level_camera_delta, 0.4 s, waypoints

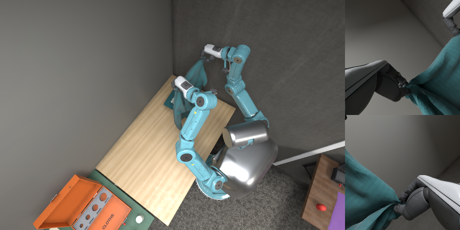R 149 730 684, -39 88 28, -71 -48 51, 0, tips 15 28 123, 21 43 123, 4 44 124. L 9 709 480, -32 88 36, 59 48 -65, 0, tips 16 -35 124, 22 -50 125, 4 -46 125. Base. Camera 1385, -2 91 42, 100 2 0

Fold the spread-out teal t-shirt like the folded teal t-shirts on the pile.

R507502509501501501499t505540481i497478486m501490493 L508502508502501501500t505459478i495530483m502513491
